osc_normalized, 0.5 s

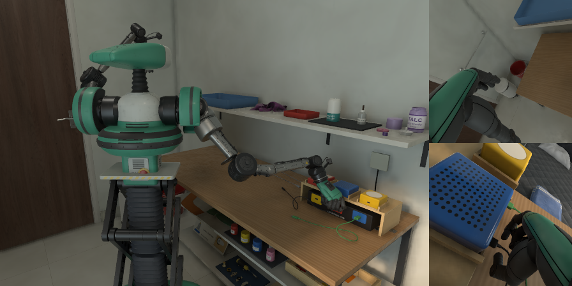R -4 -797 44, 17 -5 -98, -78 -61 -10, 14, tips 17 28 108, 17 68 108, 6 45 68, -10 41 60, -22 40 54. L 484 77 625, 0 0 -100, -100 0 0, 96, tips 15 12 123, 21 -106 124, 4 -106 125, -13 -107 122, -28 -104 102. Base. Camera -1098 -318 636, 97 2 -26, 2 -100 -1

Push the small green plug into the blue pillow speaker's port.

[-0.101, 0.232, 0.142, -0.035, 0.016, 0.677, 0.74, 0.005, 0.016, -0.013, 0.003, -0.017, 0.001, 0.001, -0.008, 0.024, 0.000, 0.000, 0.024, 0.000, -0.003, 0.024, 0.000, 0.000, 0.000, 0.000, 0.000, 0.000, -1.00, 0.000, 0.000, 0.000, 0.000, 0.000, 0.000, 0.000, 0.000, 0.000, 0.000, 0.000, 0.000, 0.000, 0.000, 0.000, 0.000, 0.001, -0.001]
